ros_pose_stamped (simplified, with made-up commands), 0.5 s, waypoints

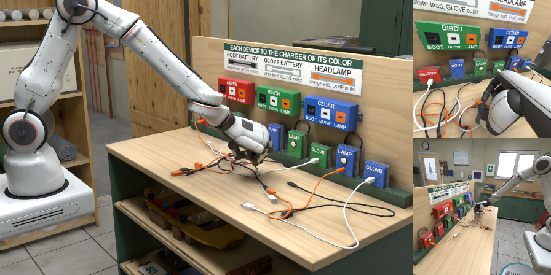R 657 -212 49, 26 38 -89, 80 -59 -1, 0, tips 24 59 155, 25 84 156, 9 63 91, -14 60 81, -31 59 74. Base. Camera -276 -1300 570, 55 78 -30, 81 -58 -2
pose: {position: {x: 0.6567, y: -0.2120, z: 0.0495}, orientation: {x: -0.868, y: -0.436, z: -0.209, w: 0.113}}
gripper: {position: 0.0000}
thumb: {thumb_x: 0.0244, thumb_y: 0.0595, thumb_z: 0.1546}
index: {index_x: 0.0253, index_y: 0.0842, index_z: 0.1563}
middle: {middle_x: 0.0094, middle_y: 0.0634, middle_z: 0.0913}
ring: {ring_x: -0.0141, ring_y: 0.0603, ring_z: 0.0814}
little: {little_x: -0.0310, little_y: 0.0588, little_z: 0.0737}
base: {forward: 0.0000, left: 0.0000, turn_left: 0.000}

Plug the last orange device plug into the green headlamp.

pose: {position: {x: 0.6821, y: -0.2314, z: 0.0523}, orientation: {x: -0.936, y: -0.274, z: -0.213, w: 0.058}}
gripper: {position: 0.0002}
thumb: {thumb_x: 0.0284, thumb_y: 0.0810, thumb_z: 0.1410}
index: {index_x: 0.0293, index_y: 0.0632, index_z: 0.1443}
middle: {middle_x: 0.0094, middle_y: 0.0638, middle_z: 0.0899}
ring: {ring_x: -0.0146, ring_y: 0.0610, ring_z: 0.0803}
little: {little_x: -0.0304, little_y: 0.0586, little_z: 0.0738}
